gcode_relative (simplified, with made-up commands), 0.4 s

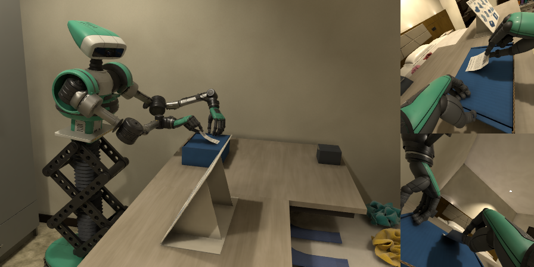R 529 156 949, 81 -3 -59, 59 -3 81, 0, tips 15 42 123, 16 53 125, 6 45 63, -11 43 56, -22 41 51. L 566 294 910, -16 -13 -98, -66 75 0, 36, tips 15 -21 124, 21 -72 126, 4 -73 125, -12 -72 121, -27 -74 110. Base. Camera 909 -1706 1462, -19 94 -27, 98 21 3

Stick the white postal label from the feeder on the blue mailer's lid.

T1 G91 G1 X-11.3 Y-2.8 Z-20.7 A0.0 B3.0 C0.0 S0.0
T2 G91 G1 X0.0 Y0.0 Z0.0 A0.0 B0.0 C0.0 S35.5
T2 M100 (middle) 1.3 0.4 0.5
T2 M100 (ring) -0.5 -2.3 0.4
